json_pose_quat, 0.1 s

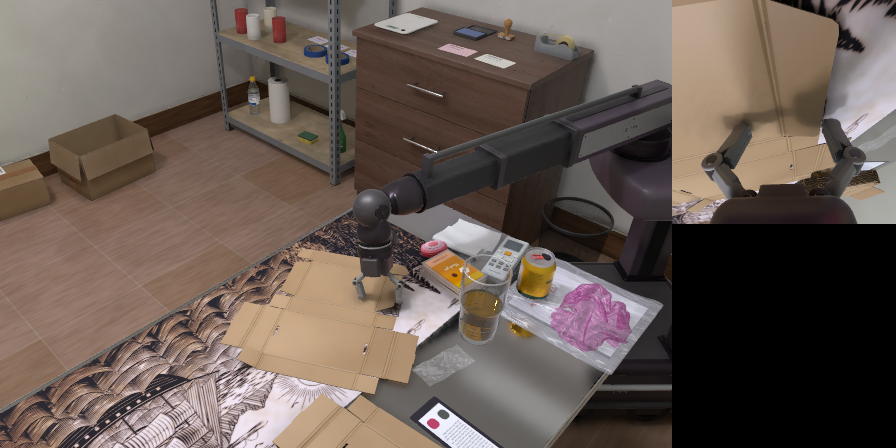R 749 498 11, -9 27 -96, -93 31 18, 70. Camera 838 1414 844, 0 -82 -58, -100 0 0
{"arm": {"position": [0.749, 0.498, 0.011], "rotation": [0.040, -0.569, 0.809, 0.141], "gripper": 0.070}}

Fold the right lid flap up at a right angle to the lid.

{"arm": {"position": [0.744, 0.501, 0.010], "rotation": [0.073, -0.574, 0.806, 0.124]}}
